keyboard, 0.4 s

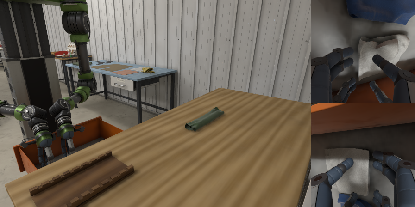R -468 533 701, 12 95 -28, -71 28 64, 36, tips 0 -27 145, 12 26 147, -12 26 147. L -404 532 769, 9 95 -29, 63 -28 -72, 36, tips 0 27 146, 12 -26 146, -12 -26 146. Base. Camera 1279, 0 34 94, 100 1 0

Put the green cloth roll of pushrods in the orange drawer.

R> d2 r27 s1 i1 z4 thumb 0 -1 1 index 0 1 0 middle 0 1 0 L> d2 r27 i1 z4 thumb 0 2 0 index 0 -1 0 middle 0 -1 0
